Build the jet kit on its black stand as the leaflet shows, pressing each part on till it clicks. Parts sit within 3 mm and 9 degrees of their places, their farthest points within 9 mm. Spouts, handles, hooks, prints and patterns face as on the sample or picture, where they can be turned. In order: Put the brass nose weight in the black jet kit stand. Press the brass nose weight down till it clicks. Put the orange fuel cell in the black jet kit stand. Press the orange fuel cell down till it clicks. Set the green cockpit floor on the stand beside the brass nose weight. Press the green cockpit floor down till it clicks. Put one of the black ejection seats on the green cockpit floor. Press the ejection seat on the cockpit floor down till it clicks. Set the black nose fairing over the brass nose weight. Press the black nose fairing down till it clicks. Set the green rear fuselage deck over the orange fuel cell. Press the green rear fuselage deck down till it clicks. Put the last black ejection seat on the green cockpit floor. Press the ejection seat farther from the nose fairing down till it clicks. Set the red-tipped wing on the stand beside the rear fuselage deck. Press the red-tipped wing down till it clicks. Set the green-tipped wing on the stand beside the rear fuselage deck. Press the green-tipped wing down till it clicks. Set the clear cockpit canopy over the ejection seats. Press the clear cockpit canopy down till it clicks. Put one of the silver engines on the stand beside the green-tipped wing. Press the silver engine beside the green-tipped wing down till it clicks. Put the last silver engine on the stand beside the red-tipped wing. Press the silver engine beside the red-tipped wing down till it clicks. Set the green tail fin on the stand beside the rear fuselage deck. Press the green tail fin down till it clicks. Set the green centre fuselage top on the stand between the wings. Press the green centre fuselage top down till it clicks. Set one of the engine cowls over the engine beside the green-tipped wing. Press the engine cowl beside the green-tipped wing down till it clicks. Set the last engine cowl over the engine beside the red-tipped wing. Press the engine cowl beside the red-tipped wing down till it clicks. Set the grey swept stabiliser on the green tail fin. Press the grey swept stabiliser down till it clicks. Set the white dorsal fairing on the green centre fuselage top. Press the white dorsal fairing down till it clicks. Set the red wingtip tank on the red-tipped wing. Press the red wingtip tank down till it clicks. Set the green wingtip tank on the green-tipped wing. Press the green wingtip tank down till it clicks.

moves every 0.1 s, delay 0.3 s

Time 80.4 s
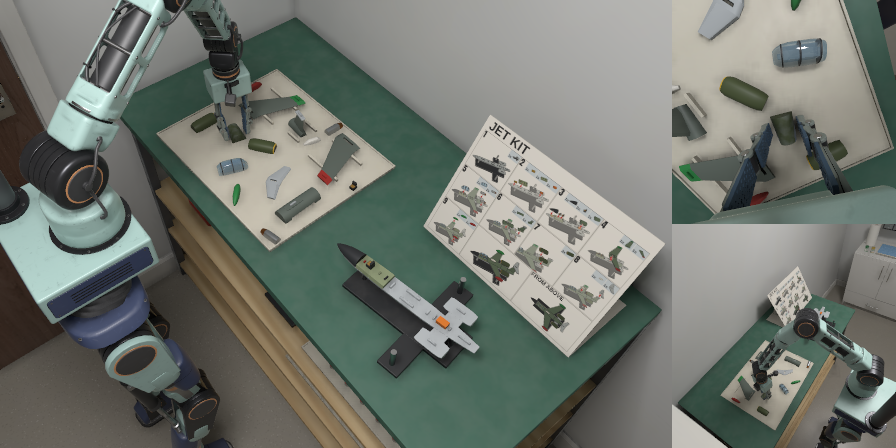C553 R435792544500600500411500455045e428653491

R500500500500500500488
hold
hold
hold
hold
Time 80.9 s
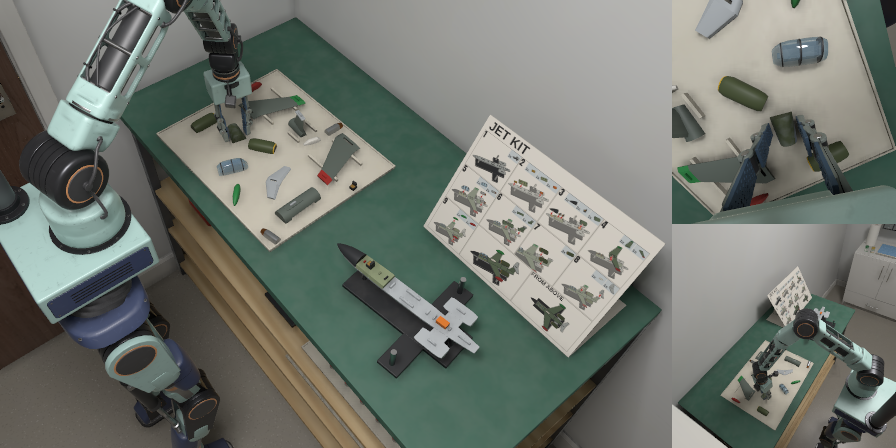C553 R435792544500600500411500455045e428653491

hold
R500499500
R500496500
R501491499500501500500
R502485498500502500500
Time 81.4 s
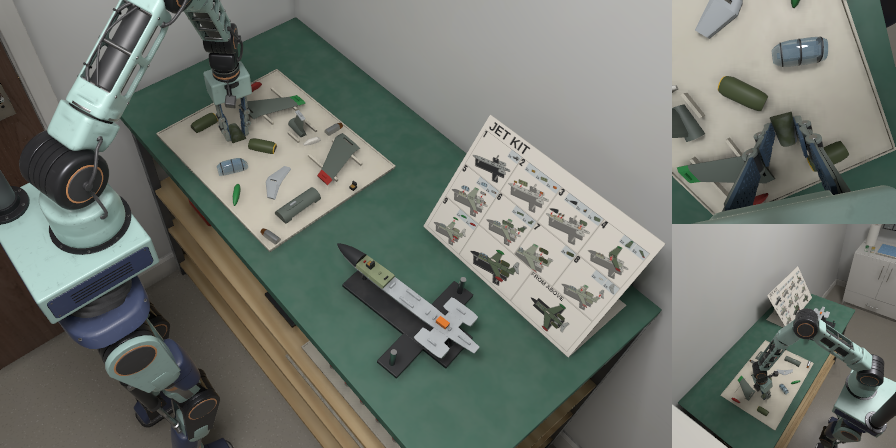C553 R435792544500600500411500455035e428653491

R509481489500505500500
R521479474500510500500
R532479461500515500500
R538482454500519501500
